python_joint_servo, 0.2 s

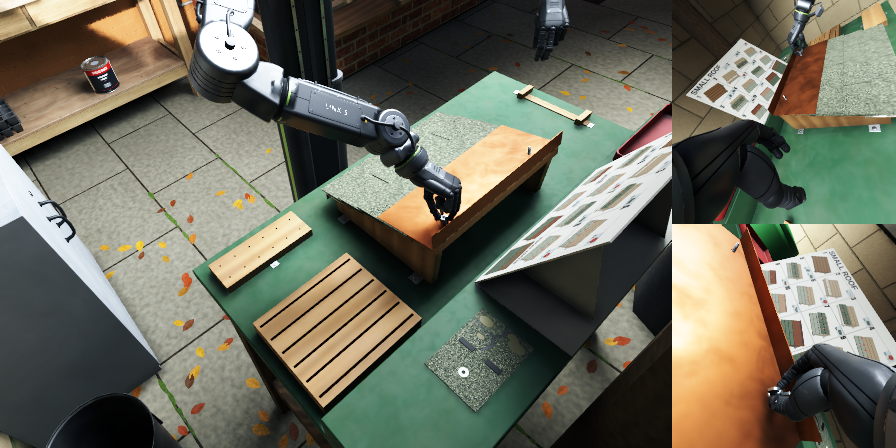R joints 64 45 -103 92 10 -33 58, 567 -174 966, 29 -14 -95, 80 58 15, 4, tips 13 28 104, 13 51 106, 5 37 57, -9 35 51, -18 33 47. L joints 90 85 -123 112 96 -25 -30, 409 336 1037, 0 0 -100, -71 70 0, 45, tips 12 -10 105, 20 -68 105, 5 -68 105, -8 -34 55, -17 -33 50. Torso joints 925. Base. Camera 899 -661 1625, -53 37 -76, 64 76 -8
right.servo_j([1.111, 0.780, -1.789, 1.609, 0.174, -0.567, 1.006])
right.gripper.move(0.004)
right.move_thumb(0.013, 0.028, 0.104)
right.move_index(0.013, 0.051, 0.106)
right.move_middle(0.005, 0.037, 0.057)
right.move_ring(-0.009, 0.035, 0.051)
right.move_little(-0.018, 0.033, 0.047)
left.servo_j([1.572, 1.486, -2.155, 1.954, 1.684, -0.430, -0.523])
left.gripper.move(0.045)
left.move_thumb(0.012, -0.010, 0.105)
left.move_index(0.020, -0.068, 0.105)
left.move_middle(0.005, -0.068, 0.105)
left.move_ring(-0.008, -0.034, 0.055)
left.move_little(-0.017, -0.033, 0.050)
torso.move(0.925)
base.move(0.000, 0.000, 0.000)

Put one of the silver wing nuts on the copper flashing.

right.servo_j([1.101, 0.774, -1.785, 1.595, 0.164, -0.560, 1.009])
right.gripper.move(0.000)
right.move_thumb(0.013, 0.031, 0.103)
right.move_index(0.014, 0.047, 0.104)
right.move_ring(-0.009, 0.035, 0.050)
right.move_little(-0.017, 0.033, 0.047)
left.move_thumb(0.012, -0.011, 0.105)
left.move_index(0.020, -0.067, 0.105)
